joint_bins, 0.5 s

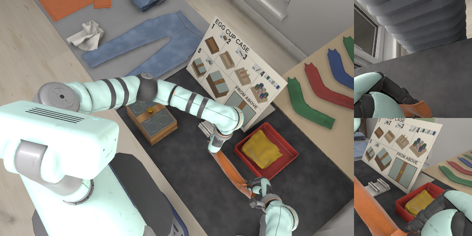R joints 23 46 -36 92 98 -56 21, 429 -165 170, -30 51 -80, 90 43 -7, 0, tips 9 35 105, 17 40 105, 3 44 108. L joints 56 16 -60 72 104 -110 -46, 424 29 171, 28 31 -91, 73 54 41, 0, tips 10 -38 102, 18 -43 105, 3 -47 105. Torso joints 390. Base. Camera 87 -229 1228, 24 36 -90, 82 -57 0

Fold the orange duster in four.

124 145 130 164 113 129 158 1 128 128 128 128 128 128 128 128 128 137 141 121 163 147 113 160 0 128 128 128 128 128 128 128 128 128 128 128 128 128
